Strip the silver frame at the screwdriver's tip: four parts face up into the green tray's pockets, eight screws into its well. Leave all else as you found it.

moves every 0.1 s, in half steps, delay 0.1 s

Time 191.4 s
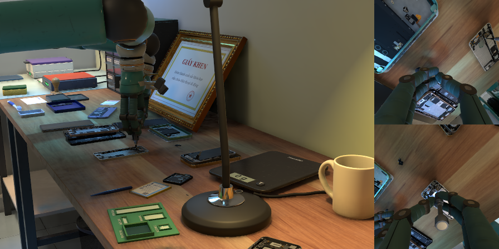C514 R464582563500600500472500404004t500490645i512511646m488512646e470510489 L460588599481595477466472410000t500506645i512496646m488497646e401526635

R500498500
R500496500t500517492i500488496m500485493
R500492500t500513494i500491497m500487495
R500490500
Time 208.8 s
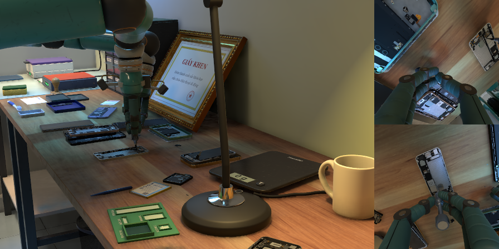C514 R464582561500600500483500599004t500490645i512511646m488512645e469506489 L460588599481595477466472410000t500506645i512496646m488497646e401526635

R502504500498436500500
R502504500500412500500
R502504500500398500500e500502500
R502504500498392500500
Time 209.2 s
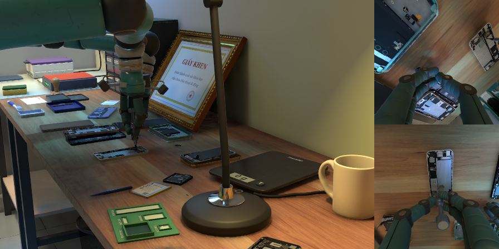C514 R464582561500600500439500579004t500490645i512511646m488512645e469507489 L460588599481595477466472410000t500506645i512496646m488497646e400526635

R502504500498390500500
R502504500500390500500e502508498
R502504502500390500500
R502504502498392500500e500504502
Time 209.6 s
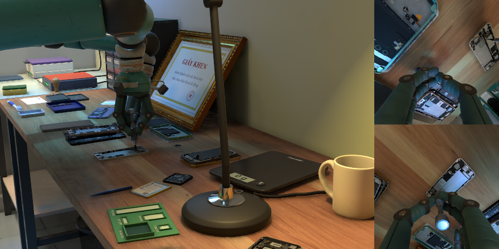C514 R464583561500600500400500510004t500490645i512511646m488512645e470508489 L460589599481595477467472410000t500506645i512496646m488497646e401526635

R503500504498392500500
R501500504500390500500
R498502502500390500500e500502500
R498500502500390500500
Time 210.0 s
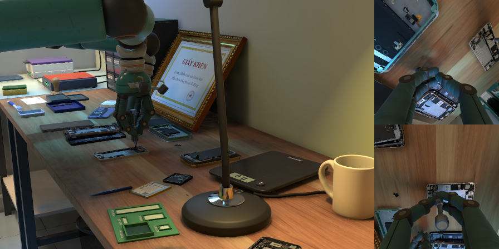C514 R464583562500600500424500435004t500490645i512511646m488512645e470509489 L460588599481595477467472410000t500506645i512496646m488497646e401526635

R498498502500398500500
R500500502500436500500
hold
R500500500500496500500t500517491i500488495m500486494
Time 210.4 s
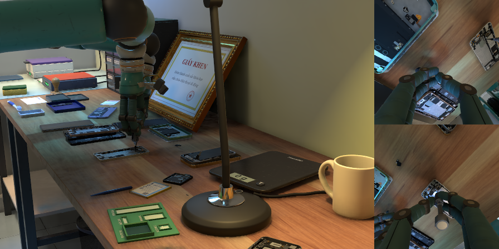C514 R464583562500600500472500404004t500490645i512511646m488512645e470510489 L460588599481595477467472410000t500506645i512496646m488497646e401526635

Rt500513494i500491497m500488496
hold
Ri500491496m500488495
hold
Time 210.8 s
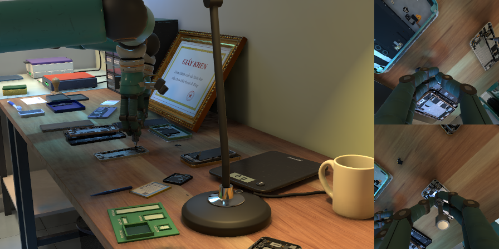C514 R464583562500600500473500404004t500490645i512511646m488512646e470510489 L460588599481595477466472410000t500506645i512496646m488497646e401526635

hold
hold
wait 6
R500496500
R500492500
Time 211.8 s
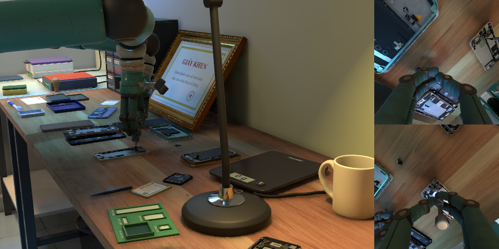C514 R464583562500600500472500404004t500490645i512511646m488512646e470509489 L460588599481595477466472410000t500506645i512496646m488497646e401526635

R500492500
hold
hold
hold
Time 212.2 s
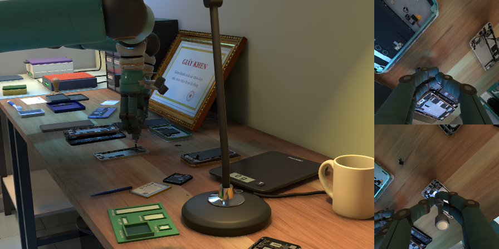C514 R464581562500600500472500404004t500490645i512511646m488512646e470509489 L460588599481595477467472410000t500506645i512496646m488497646e401526635

R500502500
R500504500
R500504500e499492504
R500504500e499494506
R500502500
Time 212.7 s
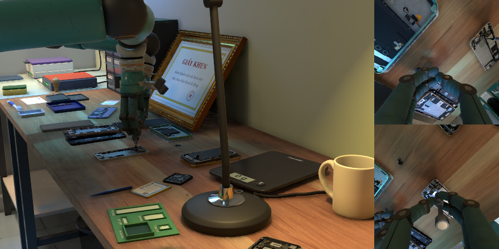C514 R464582562500600500472500404004t500490645i512511646m488512646e469508489 L460588599481595477466472410000t500506645i512496646m488497646e401526635

R500504500
hold
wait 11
R500496500
R500492500
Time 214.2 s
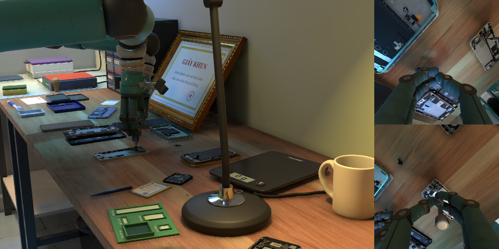C514 R464583562500600500472500404004t500490645i512511646m488512646e470509489 L460588599481595477467472410000t500506645i512496646m488497646e401526635

R500492500
hold
R502500498
R501500496
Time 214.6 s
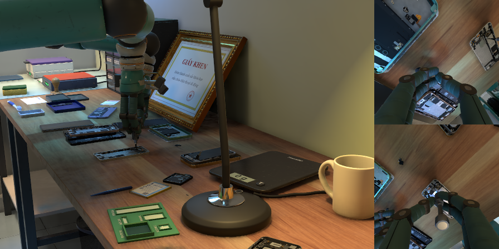C514 R464581562500600500472500404004t500490645i512511646m488512646e470508489 L460588599481595477467472410000t500506645i512496646m488497646e401526635

R501502496
hold
R500504500
R500504500
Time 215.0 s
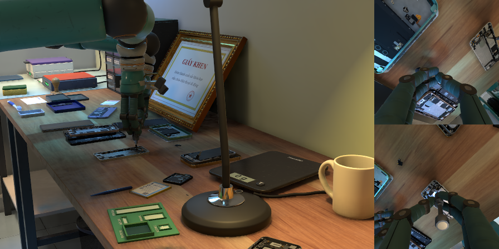C514 R465582562500600500472500404004t500490645i512511646m488512646e470508489 L460588599481595477466472410000t500506645i512496646m488497646e401526635

R500504500
R500504500
Rt500514493i500490496m500486494
Rt500517492i500489496m500485493
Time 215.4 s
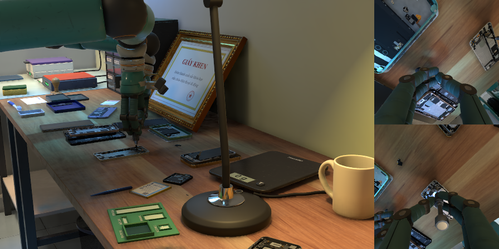C514 R465582562500600500472500404004t500490645i512511646m488512646e470508489 L460588599481595477466472410000t500506645i512496646m488497646e401526635

Rt500518491i500487495m500483493
Rt500519490m500483492
R500504500
hold
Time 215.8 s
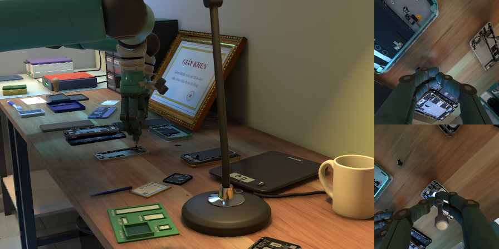C514 R465582562500600500472500404004t500490645i512511646m488512646e470508489 L460588599481595477467472410000t500506645i512496646m488497646e401526635

hold
hold
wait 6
R500502500
R500500500
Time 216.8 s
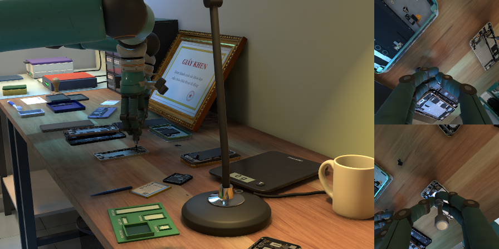C514 R465582562500600500472500404004t500490645i512511646m488512646e470508489 L460588599481595477466472410000t500506645i512496646m488497646e401526635

R500498500
R500496500t500517491i500488495m500485493
R500492500t500513494i500491497m500488495
R500488500
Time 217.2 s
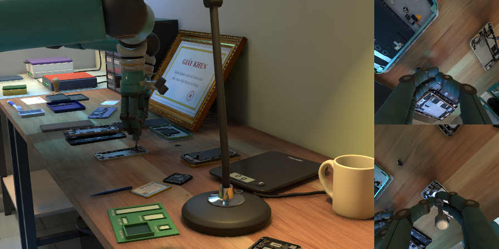C514 R465582562500600500472500404004t500490645i512511646m488512646e470508489 L460588599481595477467472410000t500506645i512496646m488497646e401526635

R500488500500506500500
R500492500500542500500
R500498498500580500500
R502500498500600500500e500494498
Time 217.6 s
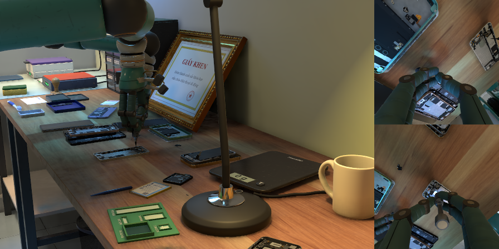C514 R465580562500600500453500412004t500490645i512511646m488512646e470507489 L460588599481595477466472410000t500506645i512496646m488497646e401526635

R502500498500604500500t500516493i500489496m500486494
R502498498500604500500t500518491i500488495m500484493
R499500496500602500500t500520490i500486494m500483492e500494498
R500500498500602500500
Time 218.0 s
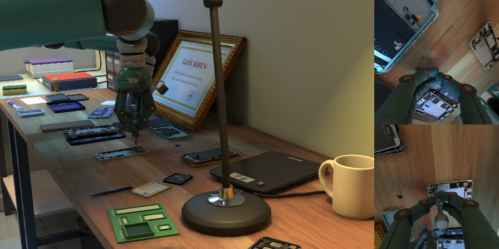C514 R465580561500600500405500468004t500490645i512511646m488512646e470507488 L460588599481595477467472410000t500506645i512496646m488497646e401526635

R498500498500602500500e498488502
R498500498500604500500t500519490
R498500498502604500500
R498500498502604500500
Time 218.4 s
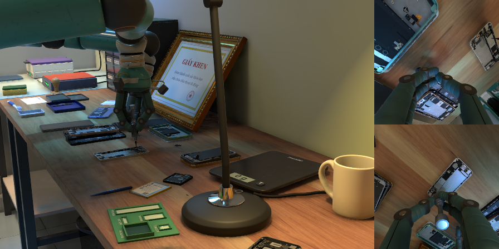C514 R464580561500600500414500550004t500490645i512511646m488512646e469505488 L460588599481595477467472410000t500506645i512496646m488497646e401526635

R498500500500602500500e499494504
R498500500500602500500
R498500500500604500500
R498500500500604500500e499492504
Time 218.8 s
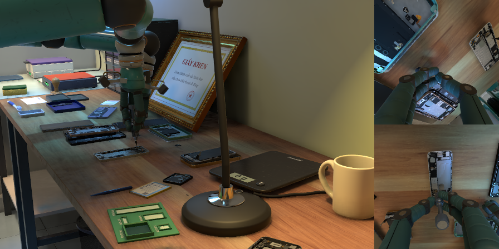C514 R464580561500600500472500596004t500490645i512511646m488512646e469504488 L460588599481595477466472410000t500506645i512496646m488497646e401526635

R498500500502596500500
R500500500502560500500
R500500500
R500500500500504500500t500517491i500488494m500485493
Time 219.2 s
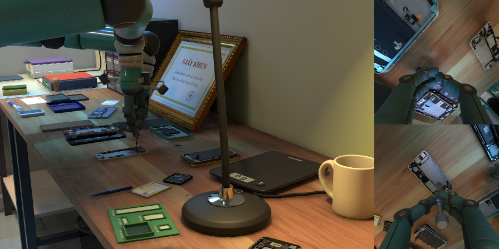C514 R464580561500600500517500599004t500490645i512511646m488512646e469503488 L460588599481595477467472410000t500506645i512496646m488497646e401526635

Rt500513494i500491496m500488495
hold
hold
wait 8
R498500502500544500500
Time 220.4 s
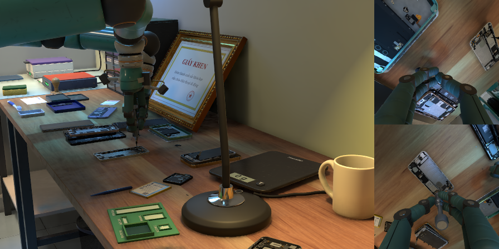C514 R464580561500600500518500598004t500490645i512511646m488512646e469503488 L460588599481595477467472410000t500506645i512496646m488497646e401526635

R498500502500588500500e499494504
R498498502500604500500t500515493i500490496m500487495
R498498502502604500500t500517492i500488495m500485494e498490502
R501500504502606500500t500519490i500487494m500484492
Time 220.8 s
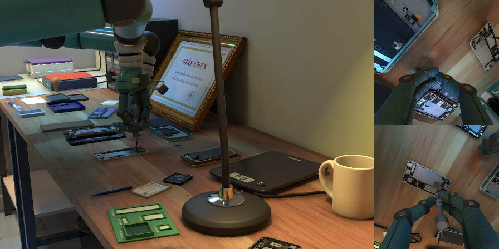C514 R464580561500600500570500571004t500490645i512511646m488512646e469502489 L460588599481595477467472410000t500506645i512496646m488497646e401526635

R501500504500606500500i500486494m500483492e498492502
R500500502500606502500
R502498502502606500500e498490500
R502500502502606500500
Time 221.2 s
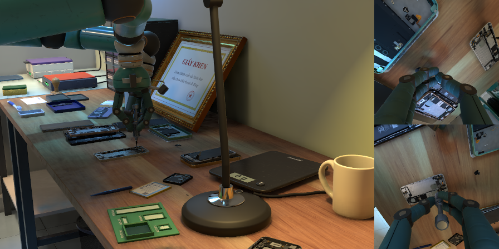C514 R464580562500600500600500502004t500490645i512511646m488512646e468500490 L460588599481595477467472410000t500506645i512496646m488497646e401526635

R503500504500606500500e497488507
R502502502500606500500
R502498502502598500500
R500504498500562500500
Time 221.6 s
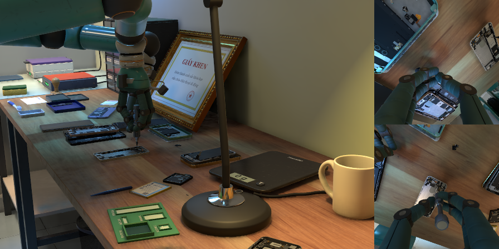C514 R464580562500600500578500438004t500490645i512511646m488512646e468499491 L460589599481595477467472410000t500506645i512496646m488497646e401526635

R500510498500524500500
R500512500t500517492i500488495m500485494
R500508500t500513493i500491496m500488495
R500506500
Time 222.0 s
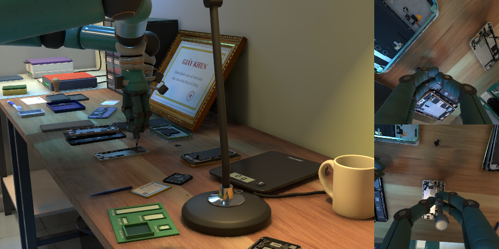C514 R464581562500600500558500419004t500490645i512511646m488512646e468500491 L460588599481595477466472410000t500506645i512496646m488497646e401526635

R500504500
R500504500t500514494
hold
R500504500t500515493i500490496
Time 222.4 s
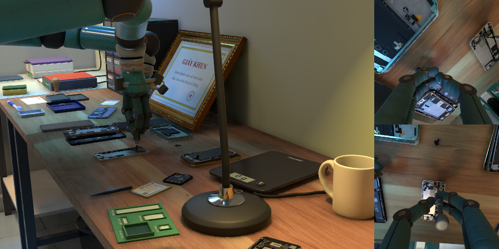C514 R464582562500600500558500419004t500490645i512511646m488512646e468500491 L460588599481595477466472410000t500506645i512496646m488497646e401526635

Rt500517492i500489496m500486494
Rt500519491i500487495m500484493
Rt500520490i500486494m500483493
hold
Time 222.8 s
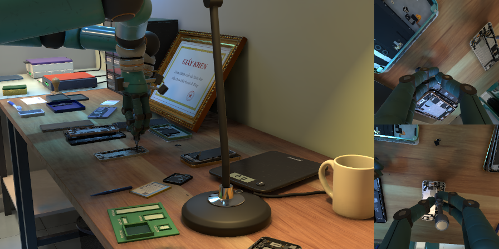C514 R464582562500600500558500419004t500490645i512511646m488512646e468500491 L460588599481595477467472410000t500506645i512496646m488497646e401526635

hold
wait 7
R500498498
R500494498
R500494500t500517491i500488495m500485493
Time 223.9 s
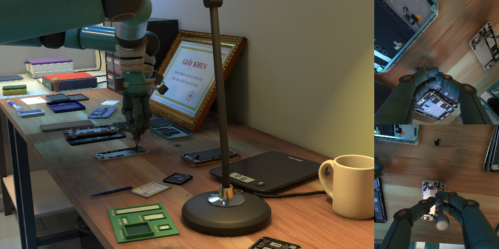C514 R464582562500600500558500419004t500490645i512511646m488512646e468500491 L460588599481595477466472410000t500506645i512496646m488497646e401526635

Rt500513494i500491497m500488495
hold
R498500500i500491496
R498502500
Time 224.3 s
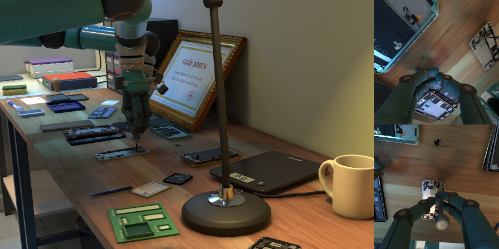C514 R464581562500600500558500419004t500490645i512511646m488512646e468500491 L460588599481595477466472410000t500506645i512496646m488497646e401526635

hold
R500504500
R500504500
R500504500
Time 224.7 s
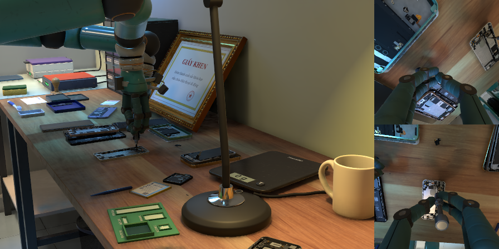C514 R464582562500600500558500419004t500490645i512511646m488512646e468500491 L460588599481595477466472410000t500506645i512496646m488497646e401526635

R500504500
hold
Rt500516492i500489496m500486494
Rt500518491i500488495m500485493
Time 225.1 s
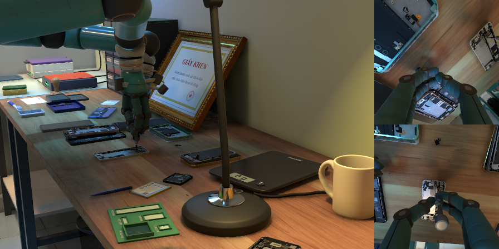C514 R464582562500600500558500419004t500490645i512511646m488512646e468500491 L460588599481595477466472410000t500506645i512496646m488497646e401526635

Rt500520490i500486494m500483492
hold
hold
Rt500519490
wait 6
R500504500500472500500e499496504
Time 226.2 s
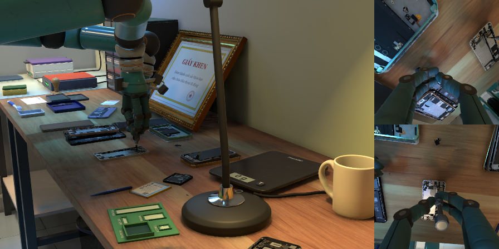C514 R464582562500600500558500419004t500490645i512511646m488512646e468500491 L460588599481595477466472410000t500506645i512496646m488497646e401526635

R500504498498440500500
R498504498498416500500
R498504498500402500500
R497504496500396500500e501504496
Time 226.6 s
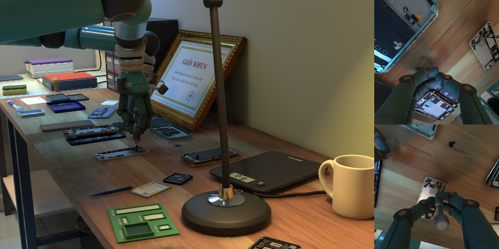C514 R464582562500600500588500453004t500490645i512511646m488512646e468501491 L460588599481595477466472410000t500506645i512496646m488497646e401526635

R497504496498396500500
R499504496498396500500
R499504496498396500500
R499504496500396500500e502508498
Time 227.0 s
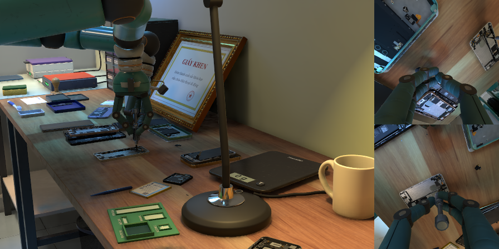C514 R463582561500600500596500527004t500490645i512511646m488512646e469502490 L460588599481595477467472410000t500506645i512496646m488497646e401526635

R501504496500404500500
R502504498498438500500
hold
hold
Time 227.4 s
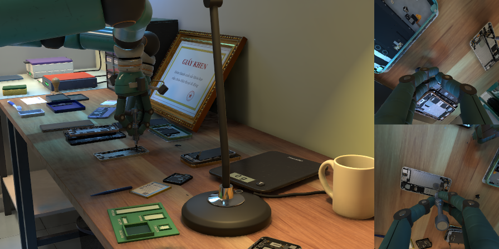C514 R463582561501600500567500574004t500490645i512511646m488512646e469503490 L460588599481595477467472410000t500506645i512496646m488497646e401526635

hold
hold
hold
hold
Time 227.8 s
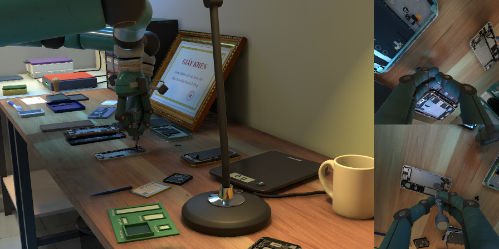C514 R463582561501600500567500574004t500490645i512511646m488512646e469503490 L460588599481595477466472410000t500506645i512496646m488497646e401526635

hold
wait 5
R502504498500470502500
R502504498500438502500e501502494
R502504498500416500500
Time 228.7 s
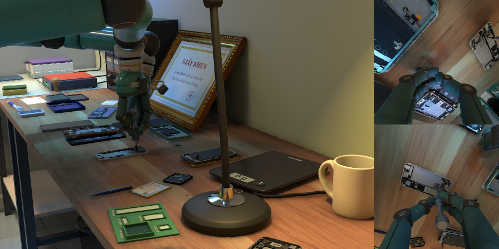C514 R463582561500600500549500587004t500490645i512511646m488512646e469503489 L460588599481595477466472410000t500506645i512496646m488497646e401526635

R502504498500404500500
R504504497498396500500e501508496
R504504497498396500500
R504504497500396500500e500500500
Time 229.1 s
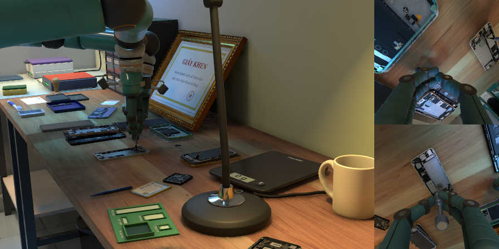C514 R464582561500600500479500598004t500490645i512511646m488512646e469505489 L460588599481595477466472410000t500506645i512496646m488497646e401526635

R504504497500396500500
R502504500498394498500
R502504500498402498500
R502504500500438500500
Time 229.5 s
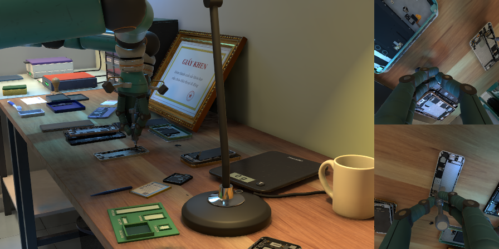C514 R464582561500600500418501557004t500490645i512511646m488512646e469506489 L460588599481595477466472410000t500506645i512496646m488497646e401526635

hold
R502504500500496500500
hold
hold
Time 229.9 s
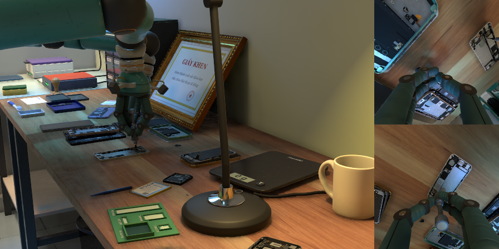C514 R464582561500600500412500548004t500490645i512511646m488512646e469506488 L460588599481595477466472410000t500506645i512496646m488497646e401526635

hold
hold
hold
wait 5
R500504500500496500500
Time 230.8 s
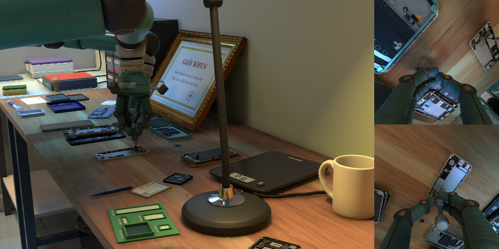C514 R464582561500600500412500548004t500490645i512511646m488512646e469506488 L460588599481595477466472410000t500506645i512496646m488497646e401526635

R502504500500470500500
R502504500498442500500e500500500
R502502500498418500500
R502502502500404500500t500517491i500488495m500485494e500500500
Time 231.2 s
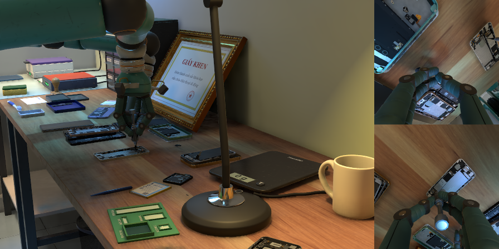C514 R465582561500600500401500512004t500490645i512511646m488512646e469506488 L460588599481595477466472410000t500506645i512496646m488497646e401526635

R502502502500398500500t500519490i500486494m500484493
R502502502500398500500
R501502504500396500500e500506502
R501502504500396498500
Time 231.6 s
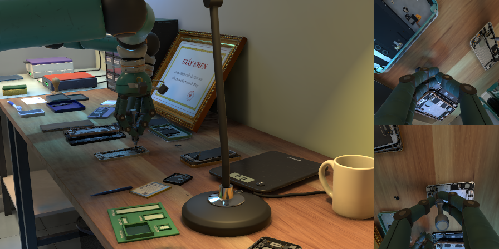C514 R465582561500600500419500441004t500490645i512511646m488512646e470507489 L460588599481595477466472410000t500506645i512496646m488497646e401526635

R498502502500396498500
R498502502498404500500e499500506
R500502502498440500500
R500502500500478500500
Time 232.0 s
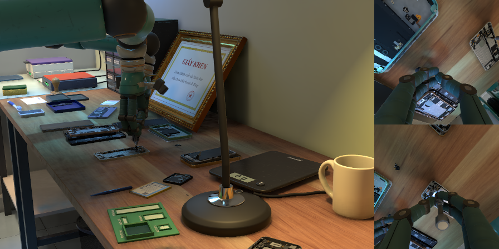C514 R465582562500600499470500405004t500490645i512511646m488512646e469507489 L460588599481595477466472410000t500506645i512496646m488497646e401526635

Rt500517491i500488495m500485493
Rt500518491i500487495m500484493
Rt500519490
Ri500486494
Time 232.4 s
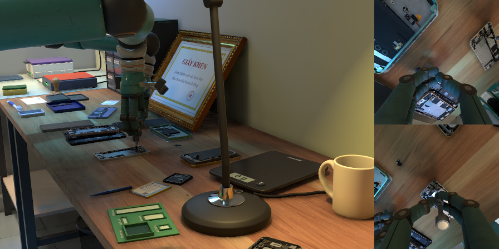C514 R465582562500600500472500404004t500490645i512511646m488512646e469508489 L460588599481595477466472410000t500506645i512496646m488497646e401526635

hold
hold
hold
hold
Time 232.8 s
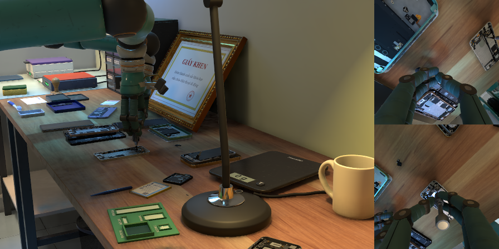C514 R465582562500600500472500404004t500490645i512511646m488512646e469508489 L460588599481595477466472410000t500506645i512496646m488497646e401526635

hold
hold
hold
R500496500
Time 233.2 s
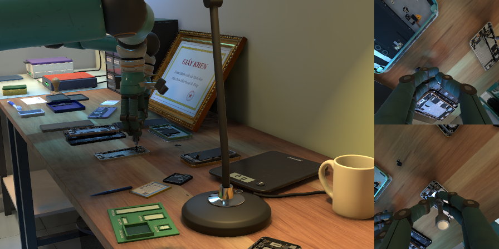C514 R465582562500600500472500404004t500490645i512511646m488512646e469508489 L460588599481595477466472410000t500506645i512496646m488497646e401526635

R500492500
Rt500517491i500488495m500485493
Rt500513494i500491497m500488495
hold
